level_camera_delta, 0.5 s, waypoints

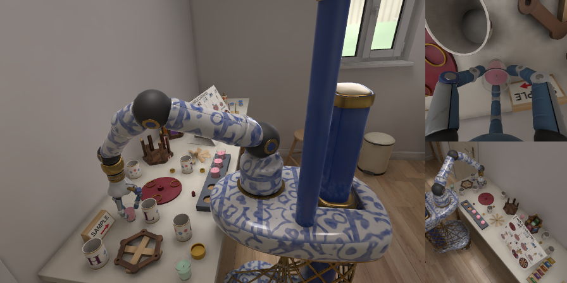R -383 621 683, 1 100 -2, -83 0 -56, 41, tips 0 -31 146, 27 15 146, -22 12 146. Base. Camera 1491, -4 46 89, 100 8 0

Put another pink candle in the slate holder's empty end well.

R502469498500500500484t500507498i490495497m511495495 B500500500
